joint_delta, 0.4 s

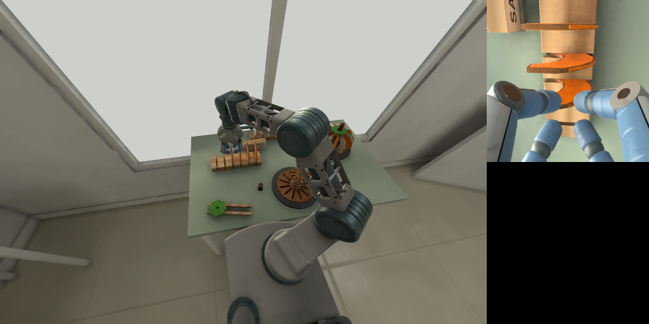R joints 70 -105 39 70 9 67 -107, 538 110 139, 11 0 -99, -69 72 -7, 25, tips 0 -22 157, 22 0 157, 0 22 157, -22 0 157. Torso joints 581. Base. Camera 13 150 724, 59 -11 -80, -18 -98 0

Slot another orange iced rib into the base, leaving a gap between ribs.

R515493525523476450517490t500504500i496500500m500495500r504500500
